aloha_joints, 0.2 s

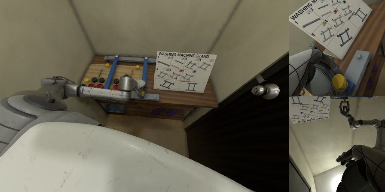R joints -58 13 -19 94 -10 101 -120, 80 -290 192, 44 -35 82, 52 85 9, 104, tips 9 -10 133, 25 112 135, 7 113 135, -11 113 131. L joints 24 56 -64 126 10 -64 66, 499 202 84, 0 0 -100, -97 26 0, 38, tips 14 -24 134, 26 -77 136, 7 -78 135, -11 -43 71. Torso joints 855. Base. Camera 115 27 719, 49 20 -85, 38 -93 0
[0.420, 0.983, -1.120, 2.204, 0.178, -1.111, 1.159, 0.36, 0.014, -0.024, 0.134, 0.026, -0.077, 0.136, 0.007, -0.078, 0.135, -0.011, -0.043, 0.071, -1.019, 0.220, -0.324, 1.633, -0.179, 1.758, -2.099, 1.00, 0.009, -0.010, 0.133, 0.025, 0.112, 0.135, 0.007, 0.113, 0.135, -0.011, 0.113, 0.131, 0.855, 0.000, 0.000, 0.000]

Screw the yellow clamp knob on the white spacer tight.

[0.422, 0.991, -1.122, 2.205, 0.186, -1.094, 1.145, 0.27, 0.015, -0.029, 0.134, 0.026, -0.071, 0.136, 0.007, -0.073, 0.135, -0.011, -0.043, 0.071, -1.019, 0.219, -0.324, 1.633, -0.179, 1.758, -2.099, 1.00, 0.009, -0.010, 0.133, 0.025, 0.112, 0.135, 0.007, 0.113, 0.135, -0.011, 0.113, 0.131, 0.855, 0.000, 0.000, 0.000]
